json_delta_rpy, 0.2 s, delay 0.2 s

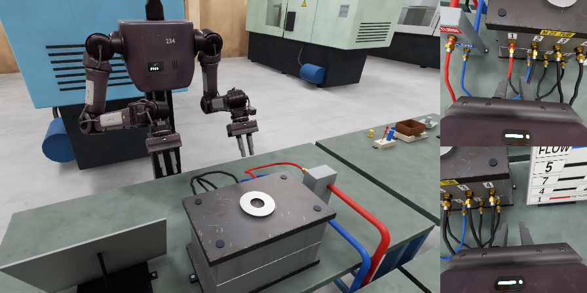R 498 -89 1094, 55 0 -84, 1 -100 0, 24. L 498 210 1094, 55 0 -84, 0 -100 0, 24. Base. Camera 1180 -208 1586, -79 35 -51, 40 92 1

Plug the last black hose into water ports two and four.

{}
